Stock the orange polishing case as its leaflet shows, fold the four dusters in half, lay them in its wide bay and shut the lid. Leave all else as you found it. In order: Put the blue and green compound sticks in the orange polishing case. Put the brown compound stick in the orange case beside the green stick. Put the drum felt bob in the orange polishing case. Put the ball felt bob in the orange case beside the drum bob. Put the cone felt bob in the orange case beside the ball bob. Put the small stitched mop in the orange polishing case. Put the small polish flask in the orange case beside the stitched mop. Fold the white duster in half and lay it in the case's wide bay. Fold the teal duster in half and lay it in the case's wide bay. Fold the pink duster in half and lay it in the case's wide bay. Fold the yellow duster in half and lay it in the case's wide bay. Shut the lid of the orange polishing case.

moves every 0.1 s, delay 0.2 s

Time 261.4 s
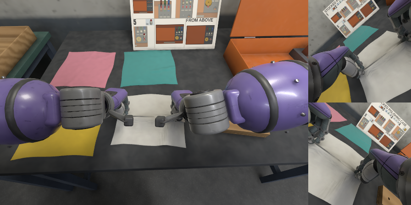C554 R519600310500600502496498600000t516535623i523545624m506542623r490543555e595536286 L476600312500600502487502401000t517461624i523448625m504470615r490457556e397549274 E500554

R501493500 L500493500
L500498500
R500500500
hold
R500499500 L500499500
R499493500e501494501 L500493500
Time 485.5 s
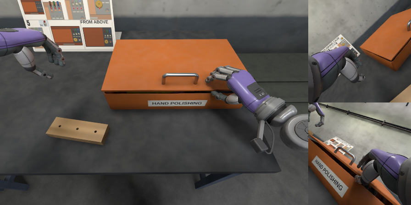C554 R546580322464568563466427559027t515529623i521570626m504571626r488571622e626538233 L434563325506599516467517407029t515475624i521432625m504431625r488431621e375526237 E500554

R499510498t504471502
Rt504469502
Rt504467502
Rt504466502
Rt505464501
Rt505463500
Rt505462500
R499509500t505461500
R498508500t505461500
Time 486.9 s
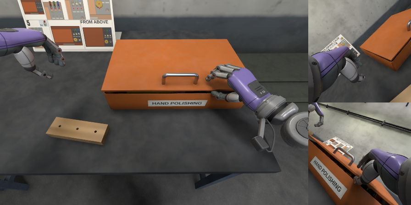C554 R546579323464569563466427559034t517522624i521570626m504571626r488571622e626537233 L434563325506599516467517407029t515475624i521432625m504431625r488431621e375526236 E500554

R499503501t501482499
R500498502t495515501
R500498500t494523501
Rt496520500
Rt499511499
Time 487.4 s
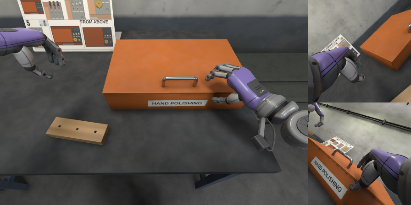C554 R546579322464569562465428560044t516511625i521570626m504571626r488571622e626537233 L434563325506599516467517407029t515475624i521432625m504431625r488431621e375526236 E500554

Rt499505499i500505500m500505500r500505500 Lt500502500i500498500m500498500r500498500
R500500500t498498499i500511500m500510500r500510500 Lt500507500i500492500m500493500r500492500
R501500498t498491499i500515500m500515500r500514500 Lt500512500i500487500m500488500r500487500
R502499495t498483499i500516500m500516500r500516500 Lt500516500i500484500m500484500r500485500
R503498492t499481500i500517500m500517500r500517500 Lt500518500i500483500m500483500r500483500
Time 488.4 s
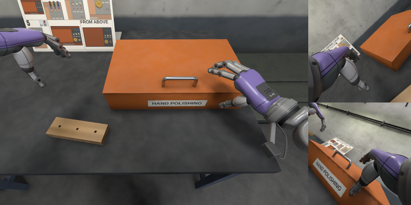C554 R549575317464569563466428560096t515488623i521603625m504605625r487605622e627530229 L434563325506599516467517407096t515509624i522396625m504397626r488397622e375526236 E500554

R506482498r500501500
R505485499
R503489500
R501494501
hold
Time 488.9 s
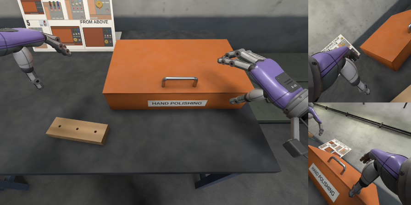C554 R551567316464569562465428560096t515488623i521605624m504606625r487607622e627522225 L434563325506599516467517407096t515512623i522395624m504394625r488393622e375526236 E500554

R500500500
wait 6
B498500500
B489500500
B475500500
B461500500
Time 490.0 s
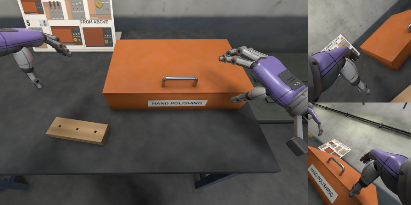C554 R551566316464569562465428560096t515488623i521605624m504606625r487607622e627521223 L434563325506599516467517407096t515512623i522395624m504394625r488393622e375526235 E500554

B450500500
B444500500
B444500500
B450500500
B462500500
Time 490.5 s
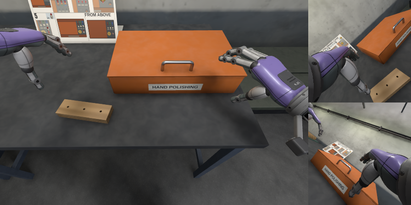C554 R551566316464569563465428560096t515488623i521605624m504606625r487607622e627521222 L434563325506599516467517407096t515512623i522395624m504394625r488393622e375526233 E500554

B476500500
B490500500
hold
hold
B499500500
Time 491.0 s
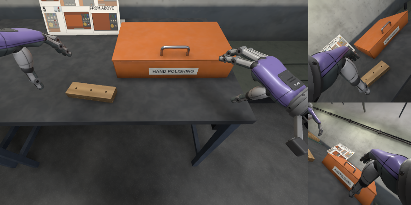C554 R551566316464569563466428560096t515488623i521605624m504606625r487607622e627522225 L434563325506598516467517407096t515512623i522395624m504394625r488393622e375526237 E500554

hold
hold
hold
hold
hold
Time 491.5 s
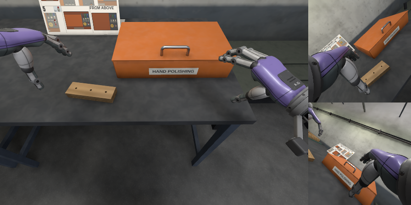C554 R551566316464569563465428560096t515488623i521605624m504606625r487607622e627521225 L434563325506599516467517407096t515512623i522395624m504394625r488393622e375526237 E500554

hold
hold
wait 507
Rt500507501i500496501m500497500r500498500 Lt500494502i499504502m500502500r500502500
Ri500493501m500494500r500495500 Lt500493502i499507502m500505500r500505500
Rt500506501i500494501m500494500
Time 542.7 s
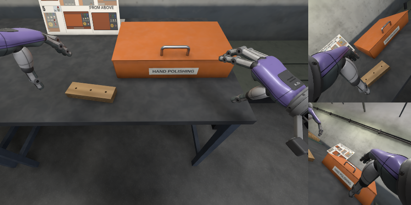C554 R551566316464569563465428560096t515489623i521604624m504605625r487606622e627521225 L434563325506599516467517407096t515511623i521395624m504394625r488393622e375526236 E500554

Rt500505501i500496501m500499501r500495500 Li500503500m500505500r500505500
Rt500501500i500499500m500498500 Lt500497501m501500500
Rm500498500 Lt500492501i500503500m500501500
Ri500501500 Lt500501500i501500500r500501500
Lt500497501i500502501m500502500
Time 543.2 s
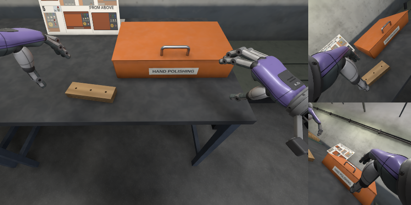C554 R551566316464569563465428560087t515496624i521598625m504600625r488600622e627521225 L434563325506599516467517407089t515504625i521402626m504399625r488400622e375526236 E500554

Lt500504499i500498500m500502500
hold
Li500499499
hold
hold
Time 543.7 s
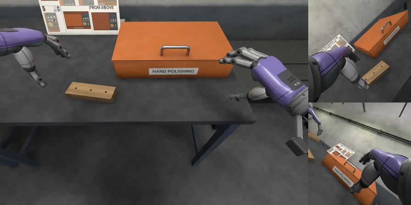C554 R551566316464569563465428560088t515496624i521599625m504599625r488600622e627521225 L434563325506599516467517407088t515504625i521402626m504401625r488401622e375526236 E500554

hold
hold
hold
hold
hold
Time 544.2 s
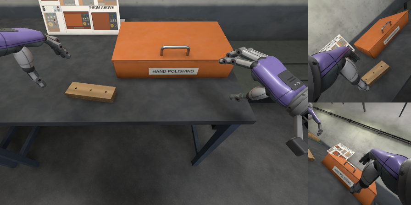C554 R551566316464569563465428560088t515496624i521599625m504599625r488600622e627521225 L434563325506599516467517407088t515505624i521402625m504401625r488401622e375526236 E500554

hold
hold
hold
hold
hold
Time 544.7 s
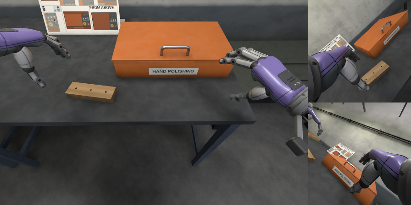C554 R551566316464569563465428560088t515496624i521599625m504599625r488600622e627521225 L434563325506599516467517407088t515505624i521402625m504401625r488401622e375526236 E500554

done
